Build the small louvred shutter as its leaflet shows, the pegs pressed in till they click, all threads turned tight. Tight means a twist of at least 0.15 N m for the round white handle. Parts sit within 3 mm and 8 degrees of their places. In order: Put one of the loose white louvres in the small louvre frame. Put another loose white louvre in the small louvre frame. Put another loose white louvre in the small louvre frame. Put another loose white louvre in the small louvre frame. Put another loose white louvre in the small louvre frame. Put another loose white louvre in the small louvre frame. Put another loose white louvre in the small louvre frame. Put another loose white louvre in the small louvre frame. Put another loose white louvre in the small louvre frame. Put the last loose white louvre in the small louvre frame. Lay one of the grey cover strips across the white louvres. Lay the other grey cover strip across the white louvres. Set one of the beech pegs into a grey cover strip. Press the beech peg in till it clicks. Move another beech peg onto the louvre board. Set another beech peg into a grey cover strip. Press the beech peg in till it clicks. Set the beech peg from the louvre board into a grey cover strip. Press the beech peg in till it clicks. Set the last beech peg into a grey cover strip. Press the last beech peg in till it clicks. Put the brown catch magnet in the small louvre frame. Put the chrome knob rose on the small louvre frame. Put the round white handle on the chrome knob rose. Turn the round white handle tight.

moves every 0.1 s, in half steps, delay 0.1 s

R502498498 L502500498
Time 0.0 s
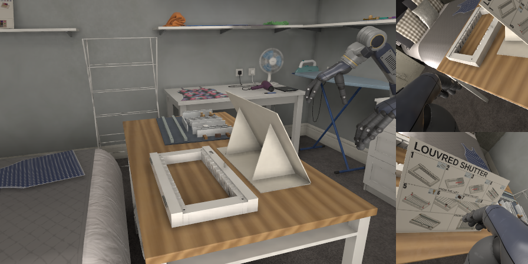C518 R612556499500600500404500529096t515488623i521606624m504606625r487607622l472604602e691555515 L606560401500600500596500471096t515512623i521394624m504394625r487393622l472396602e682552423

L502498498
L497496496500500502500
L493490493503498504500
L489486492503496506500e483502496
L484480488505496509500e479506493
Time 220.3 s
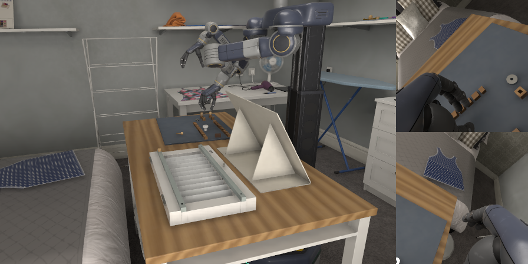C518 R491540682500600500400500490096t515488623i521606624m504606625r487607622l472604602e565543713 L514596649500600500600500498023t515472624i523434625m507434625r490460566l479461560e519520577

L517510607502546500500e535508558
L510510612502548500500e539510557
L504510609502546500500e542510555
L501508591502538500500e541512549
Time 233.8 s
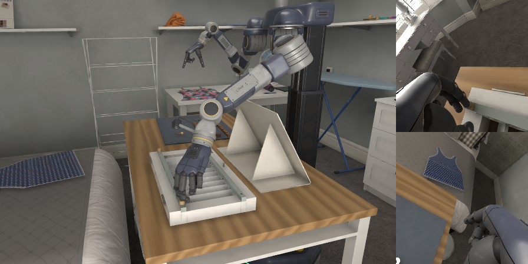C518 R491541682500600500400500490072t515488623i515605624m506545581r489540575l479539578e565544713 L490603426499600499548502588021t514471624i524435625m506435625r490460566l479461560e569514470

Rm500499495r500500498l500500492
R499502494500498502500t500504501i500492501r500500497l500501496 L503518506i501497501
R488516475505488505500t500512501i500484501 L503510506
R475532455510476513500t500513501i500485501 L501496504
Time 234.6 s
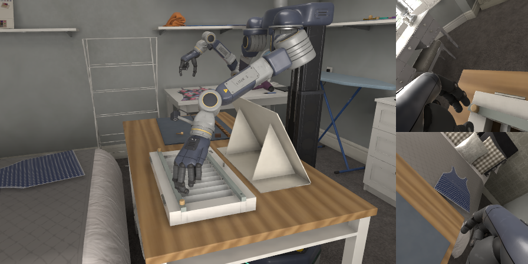C518 R481552667485598509409489461039t515508624i515580625m506543575r490540566l478540560e563553706 L490595427500600500548500588022t514471624i524433626m506435625r490460566l479461560e571510469

R468562430516456524500t500511500i500489500 L525414577500506500500e543424502
R474562429516456524500t500509500i500495500 L527422591502508500500
R484562428516456524500t500509500i500496500 L528428597502508500500
R491562426516456524500t500502499i500495499m500500499 L528430599502508500500e542462508
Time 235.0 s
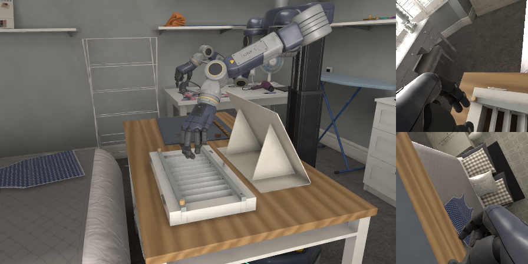C518 R473566651464593512430482431020t515521624i515569625m506543574r490540566l478540560e565562699 L495576444500600500553500585021t514471624i524434626m506435625r490460566l479461560e581494469

R504564429516456524500t501510497i502484496m500500497r500501498l501500498 L529428601502508500500e545486506
R514564429515456522500t500501500i500499500m500501500r500501500l501500500 L529428601500508500500e543506502
R524562430513458522500t500509499i500495499m500500499r500500499l500500499 L528428599500508500500e533512501
R534562428513458522500t499498502i498507502m500500502r500500501l500499501e528500500 L526426597502508500500e520510499
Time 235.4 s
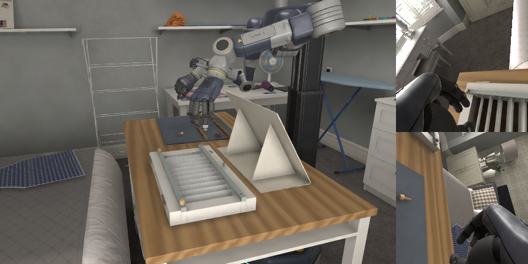C518 R473580635446584508460482410010t516528623i516562624m506544573r490540566l479540559e570568692 L502561466500600499558501582021t514471624i524435626m506435625r490460566l479461560e591489470

R542562429515456522500t500502500i500499500m500500501e520488515 L526428599502508498500e508514497
R547564433517456522500t500497501i500505501 L526430597502506498500e495506497
R551564430515456522500 L522440586502506500500e487510496
R551562432515456520500 L520452566502506500500e485510496
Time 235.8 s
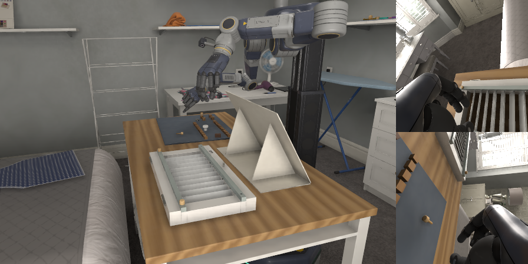C518 R482593618431572497494490401010t515529624i516564625m506543574r490540566l479539560e575567694 L507545487500600499562501579021t514471624i524435626m506435625r490460566l479461560e594491470

R544552443512464516500i499502500 L511472537
R532540455510472513500t500499500
R506532473505484507500
R484524488 L502500502500500500500
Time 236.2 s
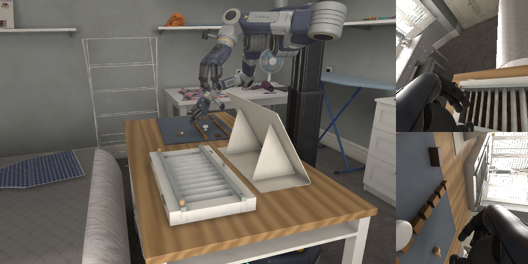C518 R489604606425565485520500402013t515527624i515567625m506544574r490540566l479539560e571564697 L509540493500600500563500577021t514471624i524435626m506435625r490460566l479461560e592492470

R477520495
R479518497
R488510500
R498502500
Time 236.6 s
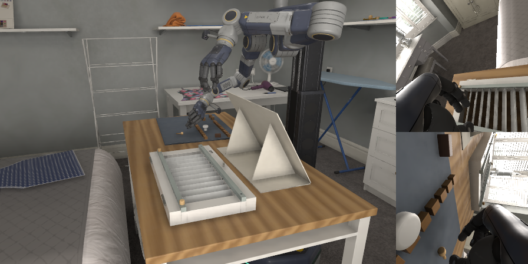C518 R484609604425565485520500402013t515527624i515567625m506544574r490540566l479539560e564564696 L509541493500600500563500577021t514471624i524435626m506435625r490460566l479461560e592492470

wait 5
R500500502
hold
hold
hold
R484512498e483500494
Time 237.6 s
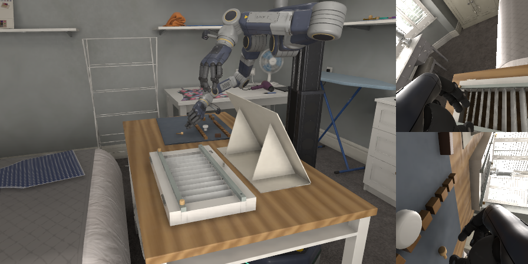C518 R484609604425565485520500402013t515527624i515567625m506544574r490540566l479539560e564564696 L509541493500600500563500577021t514471624i524435626m506435625r490460566l479461560e592492470

R467526497500500502500e466500491
R471530496e463496493
R480530499e469494498
R490522501e480494499 L502498502
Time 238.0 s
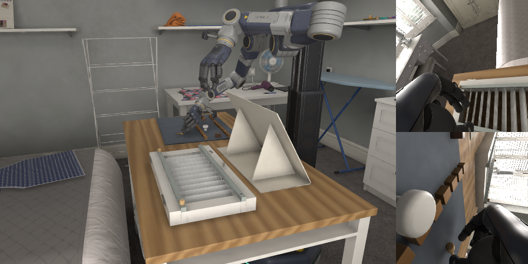C518 R478614604425564485520500402013t515527624i515567625m506544574r490540566l479539560e558563695 L509541493500600500563500577021t514471624i524435626m506435625r490460566l479461560e592492470

R500516502e490496499
hold
hold
hold
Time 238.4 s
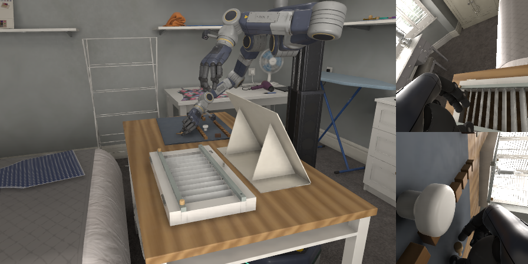C518 R477617604425564485520500402014t514527624i515567625m506544574r490540566l479539560e555562695 L509541493500600500563500577021t514471624i524435626m506435625r490460566l479461560e592492470

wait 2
Rt500506500i500496500
hold
Rt501506500
Rt501505500i501495500
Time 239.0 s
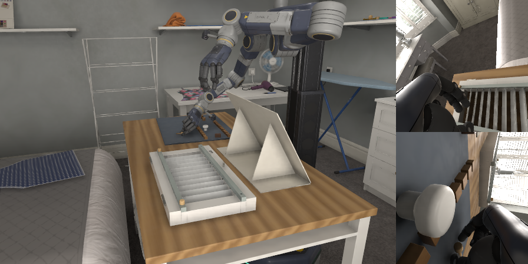C518 R478617604425564485520500402009t514530624i515565625m506543574r490540566l479539560e555563695 L509541493500600500563500577021t514471624i524435626m506435625r490460566l479461560e592492470

Rt501505500i501495500
Rt501505500i501494500
Rt500505500i501493500
Rt500501499i500496499
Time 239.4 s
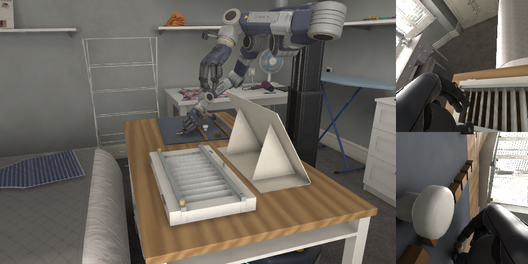C518 R478617604425564485520500402003t515535625i515563626m506543574r490540566l479539560e555562695 L509541493500600500563500577021t514471624i524435626m506435625r490460566l479461560e592492470

Rt500505498i501492497m500500499r500500499l500501499
Rt501510497i502488496m500500497r500500497l501500498
Rt501512496i502486495l501500497
Ri502487496m500500497r500500497l501500497
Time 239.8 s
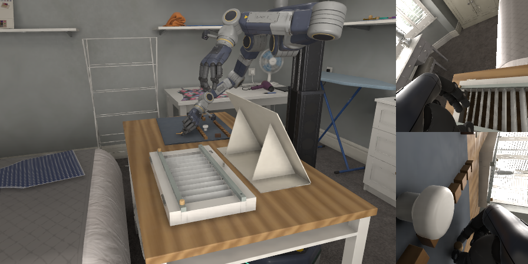C518 R478617603425564485520500402001t515536624i515561626m506544573r490540565l479539559e555562695 L509541493500600500563500577021t514471624i524435626m506435625r490460566l479461560e592492470

Rm500500497r500500497
R500496502m500500497r500500497l501500498
R500490502i502486496m500500497r500500497l500500498
R500484502t501510497i502489496m500500497l500500498
